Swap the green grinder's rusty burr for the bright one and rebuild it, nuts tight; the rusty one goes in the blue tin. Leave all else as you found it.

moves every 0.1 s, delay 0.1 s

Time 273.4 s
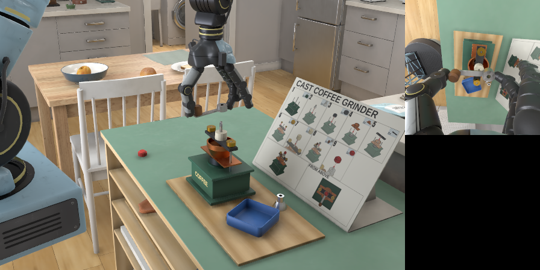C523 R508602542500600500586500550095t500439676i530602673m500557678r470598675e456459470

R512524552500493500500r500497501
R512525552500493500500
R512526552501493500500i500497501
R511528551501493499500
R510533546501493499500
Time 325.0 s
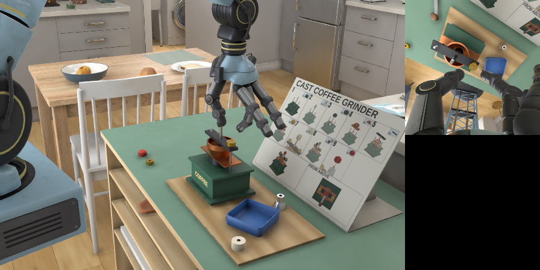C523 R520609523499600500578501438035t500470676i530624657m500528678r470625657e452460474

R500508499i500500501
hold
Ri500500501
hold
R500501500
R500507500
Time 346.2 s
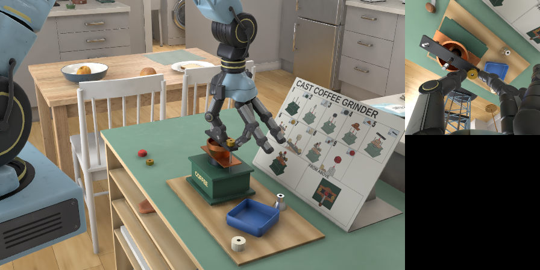C523 R520617523500600500579500439022t500476676i530624657m500522678r470619662e455464478

R501500500500481500500t500506497i500493506m500488495r500501500
R500500500500459500500t500508496m500486494r500496503
R500500500500448500500t500508497i500492506r500492506
R500499500500446500500t500509497i500492506m500486495r500492506
R500499500500446500500i500492506r500492506
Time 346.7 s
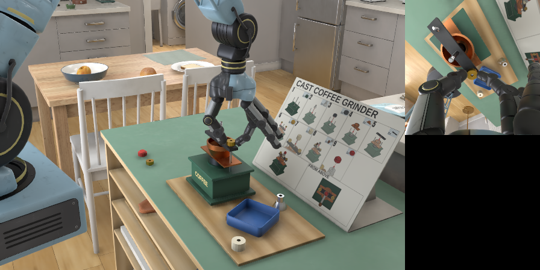C523 R520617523500600500600500498019t500477675i530615665m500519677r470614666e461463472

R500499500500446501500i500492505r500492505
R500499500500446501500i500492505r500493505
R500500500500446500500i500492505r500495503
R500500500500447500500i500492505r500496502
R500499500500447501500i500492504r500499500
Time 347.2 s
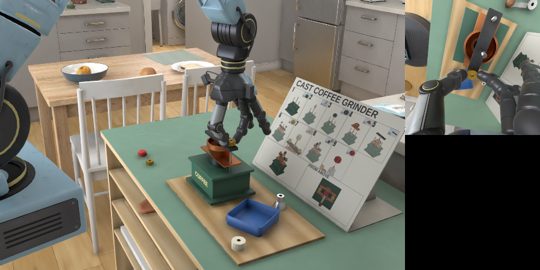C523 R520617523501600500559500581019t500477675i530603672m500519677r470604672e470462464

R500500500500450501500r500498501
R500500499500468500500r500496502
R500500499500487500500i500496501
R500500500
Rr500497501
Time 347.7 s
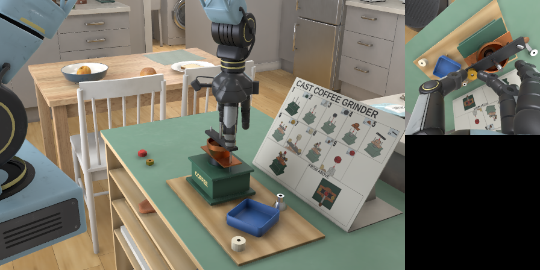C523 R520617523500600500515500599019t500477675i530595676m500519677r470600674e475463460

hold
Rt500504499m500493498r500499500
Rt500501500m500499500r500502499
R500500500500511500500t500499500m500501500
R500500500500531500500
R499500500500547500500t500499500m500501500
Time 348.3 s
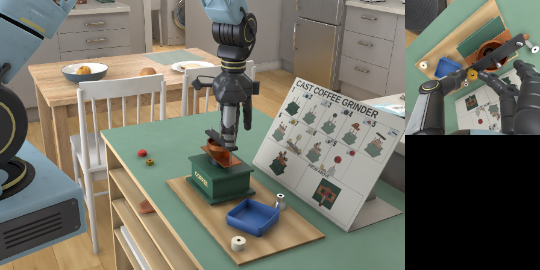C523 R520617523500600500533500594022t500476675i530594676m500521678r470599674e474462461

R500499500500554500500t500498500i500503499m500501500r500502499
R500499500500554499500m500502500
R500500500500554499500i500502499
R499500500500554499500
R500500499500554500500i500513493m500501500r500512493
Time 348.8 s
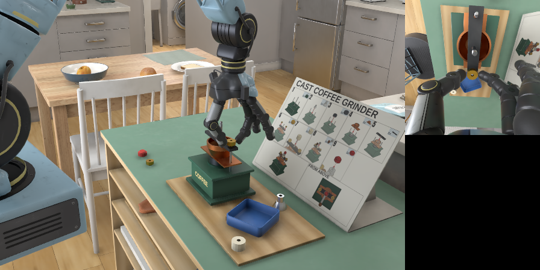C523 R520617523500600500596500528026t500474675i530596675m500523678r470601673e464462469

R501499499500553500500i500528482r500524483
R500500500500553500500t500503500m500496500
R500500500500553499500t500504500
R499500500500542499500i500506495r500505496
R500500500500522499500t500501500r500501499
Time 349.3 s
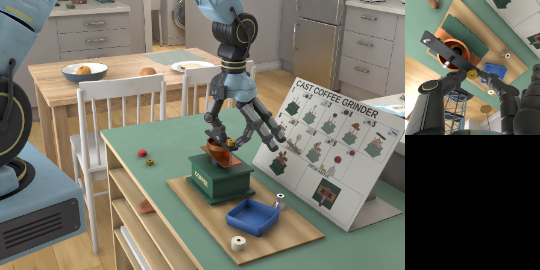C523 R520617523500600500582500442022t500476676i530624658m500521678r470625657e455464477

R500500500500495500500t500504499i500497503m500492497r500496503
R500500500500468500500t500507498i500493506m500487495r500493506
R500500500500451500500t500508497m500486494r500492506
R500500500500446500500t500509497i500492506m500486495r500492506
R500500500500446501500i500492506r500492506
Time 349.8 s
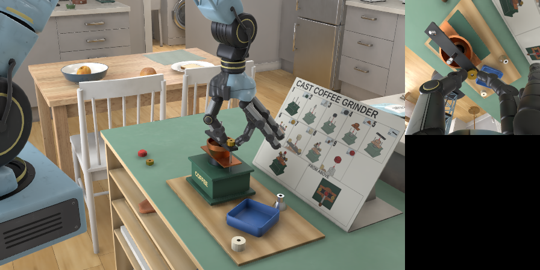C523 R520617523500600500599500490018t500478675i530617663m500519677r470616663e460463473

R500500500500447501500i500492506r500492505
R500500500500447500500i500492505r500492505
R500500500500446500500i500492505r500492505
R500500500500446500500i500492505r500492505
R500500499500447501500i500492505r500492505
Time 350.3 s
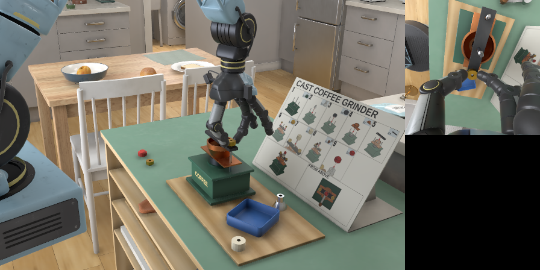C523 R520617523500600500566500575018t500478675i530606671m500519677r470605671e469462464

R500500500500447501500i500493504r500491504
R500500500500458500500t500504499i500498501m500493498r500498501
R500500500500478500500t500499500i500504497m500499500r500505497
R500500500500505500500m500501500
R500500500500531500500t500499500
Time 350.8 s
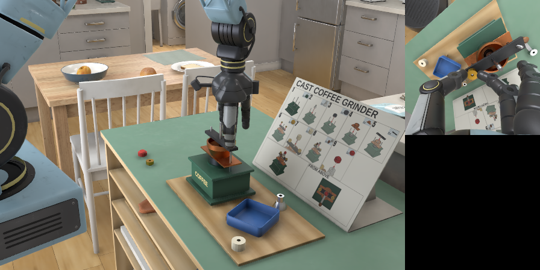C523 R520617523500600500519500598021t500477676i530603672m500520678r470603672e475462460

R500500500500548500500t500499500m500501500
R500500500500554500500t500499500i500501500
R500500500500554500500t500499499m500501499
R500500499500554500500
R500499500500554499500t500499500i500503498m500501500r500504498
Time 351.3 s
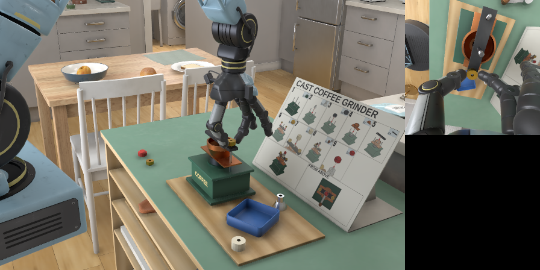C523 R520617523500600500589500546024t500475675i530606671m500522677r470605671e466462467

R500500500500554499500i500508495m500501500r500508495
R500500500500553499500t500498501i500519486m500502501r500519486
R500500499500553500500t500502501m500498501
R500500500500553500500t500504501m500497501
R500500500500542500500m500496500
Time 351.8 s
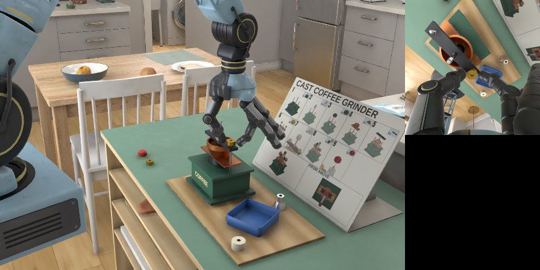C523 R520617522500600500589500454024t500475676i530624658m500522678r470623658e457463476

R500500500500522499500t500502499i500501499m500497499r500501500
R500500500500495500500t500505498i500497502m500491497r500497503
R500500500500468500500t500508496i500493506m500486494r500493506
R500500500500452500500i500493506r500493506
R500499500500446500500t500509497i500492506m500485495r500492506
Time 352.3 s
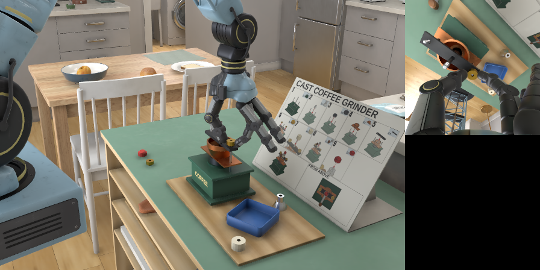C523 R520617523500600500595500470020t500477675i530619662m500520677r470619662e458463474

R500499500500446500500i500492506r500492506
R500499500500446500500t500509497i500492506r500492506
R500499500500446501500i500492505r500492505
R500499500500446501500i500492505r500492505
R500500500500447501500i500493504r500492505e516500486
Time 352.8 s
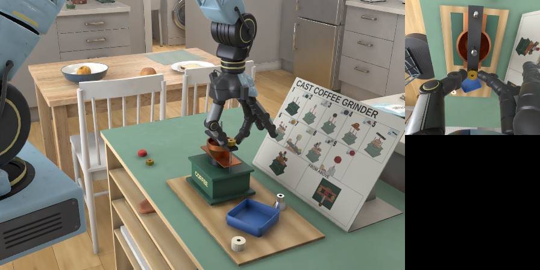C523 R520617523500600500579500561019t500477675i530607670m500520678r470607670e468462466

R500499500500447500500i500493504r500492505
R500500500500447500500i500494503r500492504
R500499500500458500500
R500499499500478501500i500496502m500487495
Ri500496502r500497501
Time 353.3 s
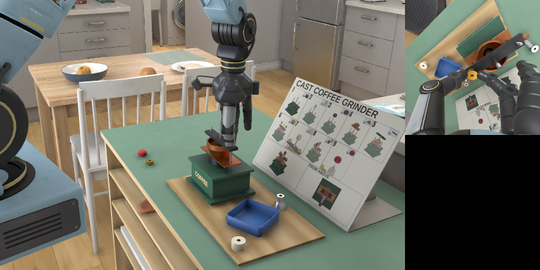C523 R520617523500600500515500599019t500477675i530599674m500519678r470597675e474462460

hold
hold
R500499500
R500497500
R500496500
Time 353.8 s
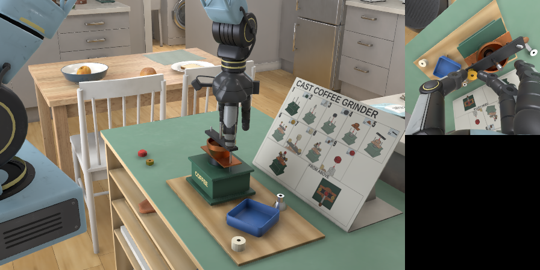C523 R520616523500600500515500599019t500477675i530596676m500519678r470595676e474462460

R500495500
R500496500
hold
hold
hold
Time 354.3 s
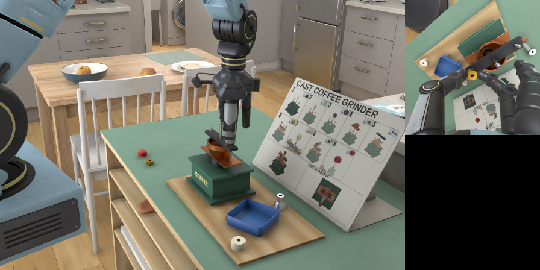C523 R520615523500600500516500599019t500477675i530596676m500519678r470595676e474462459

R500489500
R500477500
R498463501
R494460504
R482469514500499500500
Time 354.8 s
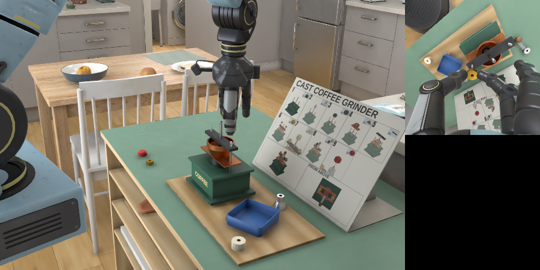C523 R519603523500600500515500599019t500477675i530596676m500519678r470595676e469456454

R470485523500498500500
R463507529
R463522529500498500500
R464532527500498500500
R464533527500498500500
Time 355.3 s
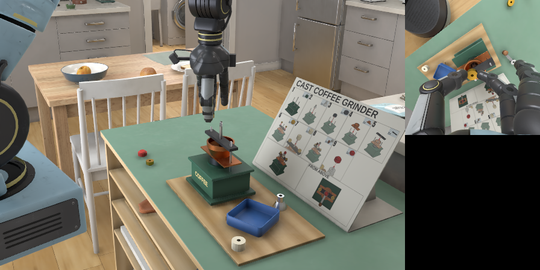C523 R503606536500600500512500599019t500477675i530596676m500519678r470595676e463458462

R464532527500498500500
R464531528500498500500
R465531527500498500500
R465532527501498500500
R466533526501498500500
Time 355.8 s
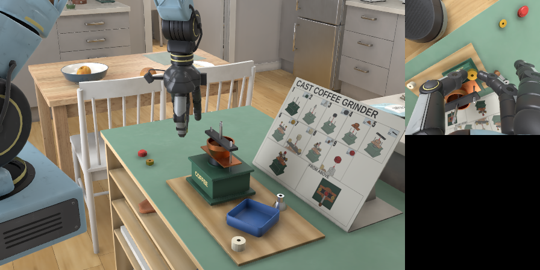C523 R485622550500600499509501600019t500477675i530596676m500519678r470595676e460467478

R467536525
R471540521501499500500
R477545517501499500500
R485545511
R491542507500499500500
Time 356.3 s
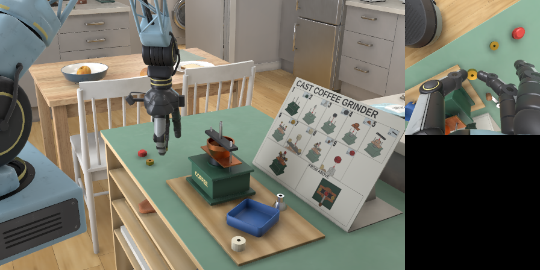C523 R472643560500600499507501600019t500477675i530596676m500519678r470595676e457481495

R496532503
R498523501
R500511500
R500504499501500500500
hold
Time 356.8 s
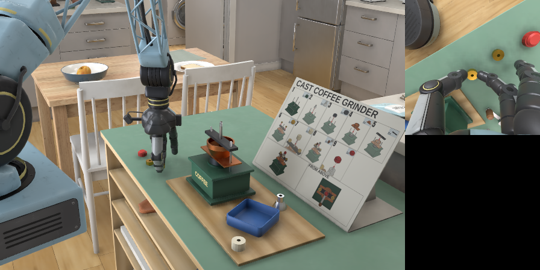C523 R470654562500600500507500600019t500477675i530596676m500519678r470595676e458488500

hold
hold
R500504500
R500508500t500507498i500499500m500490496
R500510500t500502499m500496499
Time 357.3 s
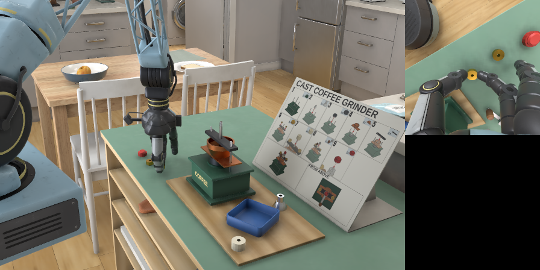C523 R470655561500600500507500600019t500477675i530596676m500519678r470595676e458489501

R500509500t500499500i500501500m500501500
Ri500501500
Rt500499500m500501500
R500500499t500499500
Rt500497500m500503500
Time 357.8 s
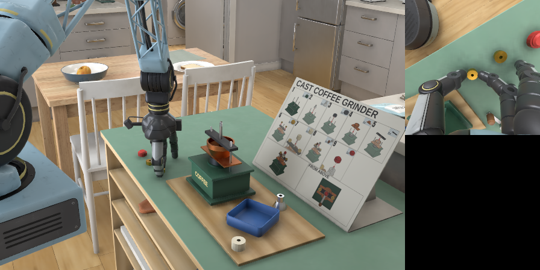C523 R470658561500600500507500600023t500476675i530596676m500521678r470595676e458491502

Rt500492500i500509495m500508500r500510495
Rt500487500i500516491m500513500r500517491
R500500500t500484500i500517490m500512500r500517490
Rt500489500i500516489m500510500r500516489
Rt500497500i500512491m500507500r500514489
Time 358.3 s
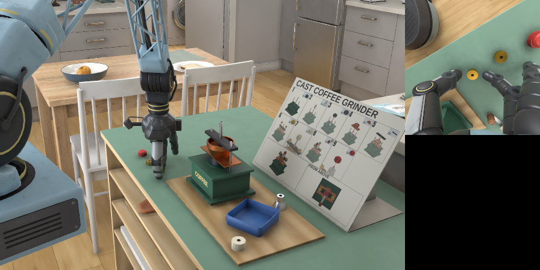C523 R470658561500600500507500600050t500461676i530613666m500534678r470613666e458490502

R500495500t500499500i500510491m500507500
R500487500t500497500i500507494m500509500r500507494
R500480500t500496500m500505500
R501477499m500501500
R502476499i500504496
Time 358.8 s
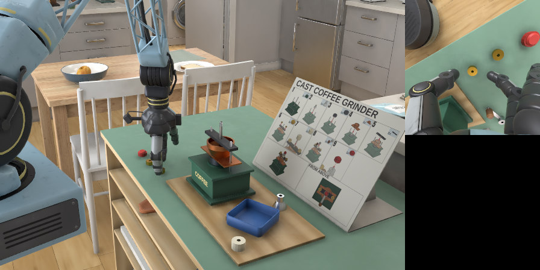C523 R470651561500600500507500600061t500458676i530622660m500542678r470624657e457486499

R503477498500499500500
R504477498500498500500
R506477497500498500500i500503497
R507477496500498500500t500496500m500503500
R508479494499497500500t500492500m500507500
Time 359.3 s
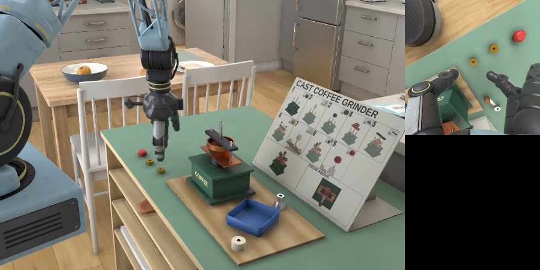C523 R473639560500600501504499600062t500457676i530621660m500542678r470624657e458478492

R510479494499497500500t500489500i500503497m500510500
R511480494500497500500t500488500m500512500
R512480494500496500500t500487500m500512500
R513482492500495501500t500487500i500503497m500512500
R514483492499495501500t500487500m500512500
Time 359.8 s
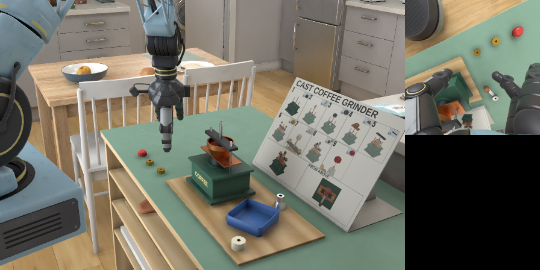C523 R478629557500600500497500600093t500441676i530620662m500557678r470624657e460472484

R515484491500495500500t500487500i500503497m500512500
R515484492500495500500t500487500i500503497m500512500
R516484491500495500500t500487500i500506495m500512500
R516484491499495500500t500487500m500512500
R515485490500495500500t500486500m500511500
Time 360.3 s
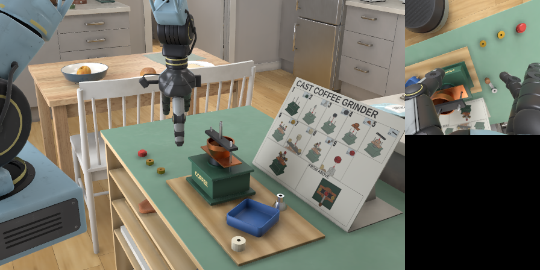C523 R486621552500600500488500599129t500423676i530621660m500576678r470624657e464467477

R515485491500495500500t500488500m500511500
R516485490500495500500
R516485491499495500500t500496500m500504500
R515485491499495500500
R516484491500495500500
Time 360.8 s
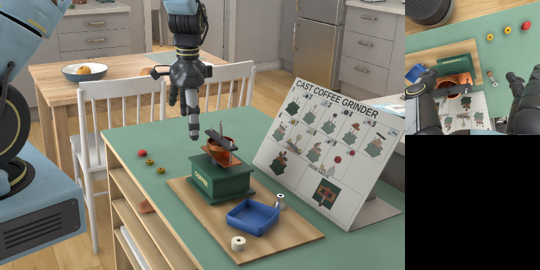C523 R494613547500600500479500598152t500411676i530624657m500587678r470624657e466464470

R516485491500495500500
R516485490500495500500
R515485491500495500500
R516484491500495500500
R516485491500494500500
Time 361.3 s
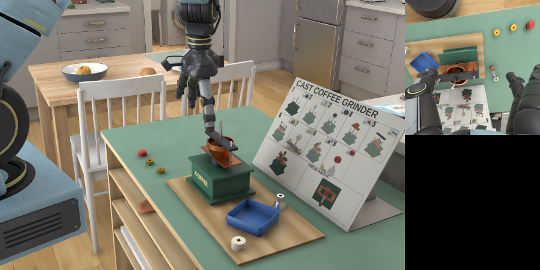C523 R501606543500600501470500595153t500411676i530624657m500587678r470624657e468460463

R517487490500494500500
R517488490500494500500
R518492489499494500500
R518499489499494501500
R516509490500495501500
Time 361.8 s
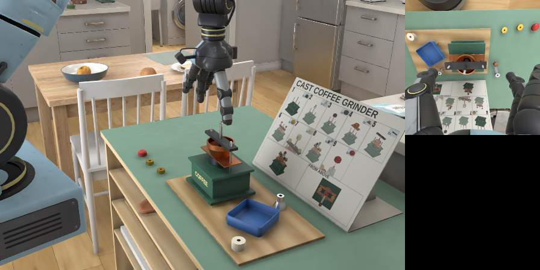C523 R510601538500600500459500591153t500411676i530624657m500587678r470624657e472459457

R512516493500496500500
R506521496
R503523498
R502522498
R501520499
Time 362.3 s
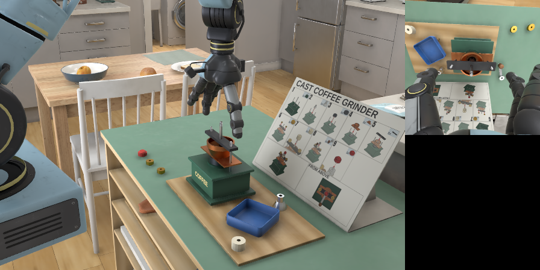C523 R514611535500600500456500590153t500411676i530624657m500587678r470624657e477464459

R499515500
hold
hold
hold
hold
